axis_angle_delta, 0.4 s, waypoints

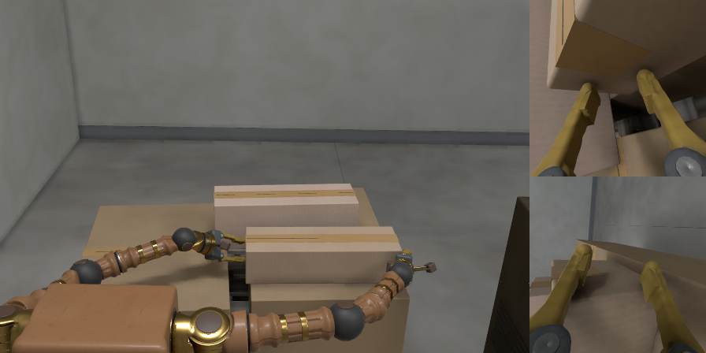R 515 -799 935, 87 -29 -40, -39 11 -92, 57. L 577 -283 936, 45 -77 -45, -74 -3 -68, 45. Camera -1067 -361 1983, 90 0 -43, 1 -100 1

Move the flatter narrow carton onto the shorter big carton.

right position: 0.8 11.6 1.2; rotation: 0.11 -0.01 0.99 27.8; gripper: 5.7
left position: -1.0 9.3 1.3; rotation: -0.40 0.41 0.82 0.9; gripper: 4.5
